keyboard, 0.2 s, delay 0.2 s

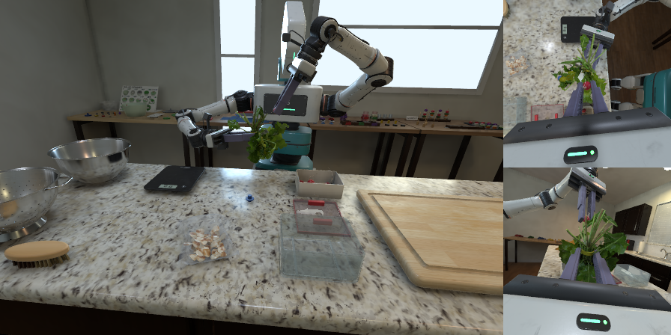R 14 205 806, 89 -17 -41, -42 0 -91, 31. L 90 111 789, -44 89 12, 1 -13 99, 19. Base. Camera 391, 1 38 93, 100 -2 0

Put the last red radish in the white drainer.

R> x5 L> d39 f41 s4 e1 l3 x4
